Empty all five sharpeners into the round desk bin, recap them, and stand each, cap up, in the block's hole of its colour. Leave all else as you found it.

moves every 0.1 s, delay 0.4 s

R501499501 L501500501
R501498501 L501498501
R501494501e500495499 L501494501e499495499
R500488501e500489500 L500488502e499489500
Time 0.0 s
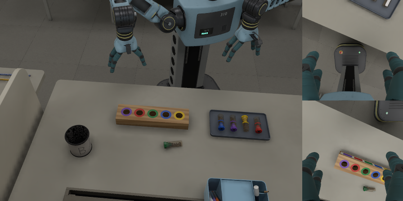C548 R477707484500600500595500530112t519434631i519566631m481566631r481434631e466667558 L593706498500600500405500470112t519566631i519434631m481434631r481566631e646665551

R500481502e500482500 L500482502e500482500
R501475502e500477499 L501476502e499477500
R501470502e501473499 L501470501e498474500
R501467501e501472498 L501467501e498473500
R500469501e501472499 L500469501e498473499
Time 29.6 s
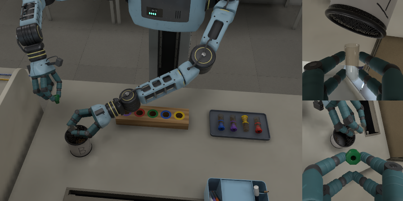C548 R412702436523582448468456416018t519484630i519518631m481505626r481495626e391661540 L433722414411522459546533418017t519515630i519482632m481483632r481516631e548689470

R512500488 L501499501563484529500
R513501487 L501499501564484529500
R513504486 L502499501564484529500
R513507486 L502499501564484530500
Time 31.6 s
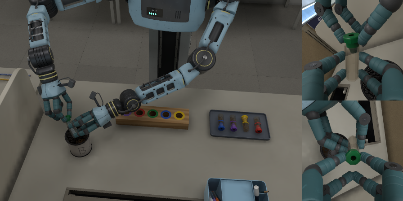C548 R422713421523582448482451415018t519484630i519518631m481505626r481495626e396666525 L433722414411522459481563575017t519515630i519482632m481483632r481516631e548693472

R501501497493480501500
R500502496493482498500
R500504496494486494500
R500505496495489493500i500451457
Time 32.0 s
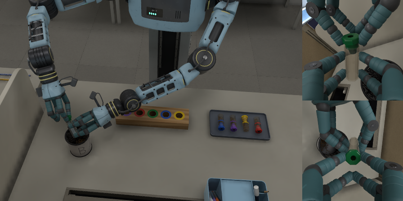C548 R423713419525582448507445417018t519484630i519518631m481505626r481495626e396666524 L433722414411522459481563575017t519515630i519482632m481483632r481516631e548693472

R501504497497493494500e503504495
hold
hold
L501498502
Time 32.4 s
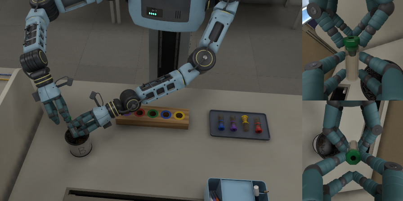C548 R423714418539577449519439423018t519484630i519518631m481505626r481495626e397669523 L433722414411522459481563575017t519515630i519482632m481483632r481516631e548693472

hold
hold
Rt500518493i500469484m500481488r500520488
Rt500499500i500499500m500499500r500499500
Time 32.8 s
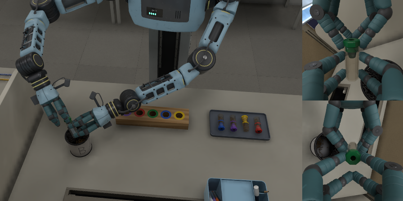C548 R423715417543575449519437425018t519484630i519518631m481505626r481495626e397669522 L433722414411522459481563575017t519515630i519482632m481483632r481516631e548692472

Rt500498500i500502500m500502500r500498500
Rt500496500i500504500m500504500r500496500
Rt500495500i500506500m500510502r500491502
Rt500493501i500506500m500513503r500488503
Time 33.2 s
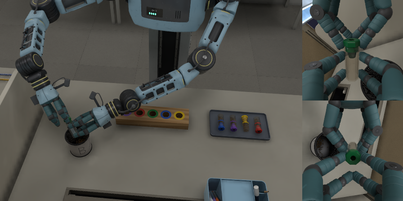C548 R423715417543575449519437424019t519483630i519518631m481505626r481494626e397669522 L433722414411522459481563575017t519515630i519482632m481483632r481516631e548692472

Rt500497501i500503500m500513504r500487504
Rm500510503r500490503
R499496503i500499500
R496491506m500504501r500496501
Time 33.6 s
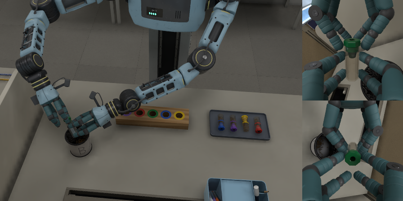C548 R423715417542575449519438424031t519477630i519524631m481513628r481487628e397669522 L433722414411522459481563575017t519515630i519482632m481483632r481516631e548692472

R495488508
R497490506
R499493504
Rt500499500m500501500
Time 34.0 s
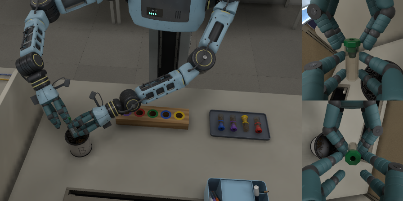C548 R422714418542575449519438424033t519476631i519525631m481523631r481477631e397668523 L433722414411522459481563575017t519515630i519482632m481483632r481516631e548692472

hold
hold
Rt500512500i500489500m500489500r500511500
Rt500510497i500486496m500486496r500514496
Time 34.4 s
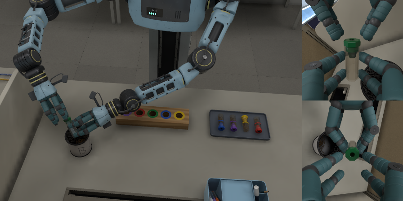C548 R421711419542575449519437424032t519476631i519524631m481524631r481476631e396668524 L433722414411522459481563575017t519515630i519482632m481483632r481516631e548692472

Rt500504500i500496500m500496500r500504500
Rt500504500i500496500m500496500r500504500
Rt500506498i500491497m500491497r500510497
Rt500521490i500470484m500470484r500530483
Rt500504499i500494498m500494498r500507498
